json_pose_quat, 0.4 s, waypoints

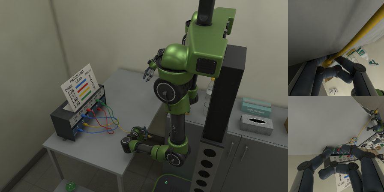R 433 -341 1136, 36 51 -78, -58 78 24, 4, tips 0 -21 146, 12 23 146, -12 -22 97. L 288 -39 903, -33 -72 -61, 44 -69 57, 0, tips 0 1 143, 12 -3 141, -12 21 97. Base. Camera -89 918 1998, 31 -74 -60, -92 -39 0
{"right": {"position": [0.433, -0.341, 1.136], "rotation": [0.255, -0.261, 0.908, 0.206], "gripper": 0.004, "thumb": [0.000, -0.021, 0.146], "index": [0.012, 0.023, 0.146], "middle": [-0.012, -0.022, 0.097]}, "left": {"position": [0.288, -0.039, 0.903], "rotation": [0.366, 0.885, 0.149, -0.248], "gripper": 0.000, "thumb": [0.000, 0.001, 0.143], "index": [0.012, -0.003, 0.141], "middle": [-0.012, 0.021, 0.097]}, "base": [0.000, 0.000, 0.000]}

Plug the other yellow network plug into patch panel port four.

{"right": {"thumb": [0.000, -0.022, 0.145], "middle": [-0.012, -0.021, 0.097]}, "left": {"thumb": [0.000, 0.021, 0.146], "index": [0.012, -0.017, 0.144], "middle": [-0.012, 0.024, 0.097]}}
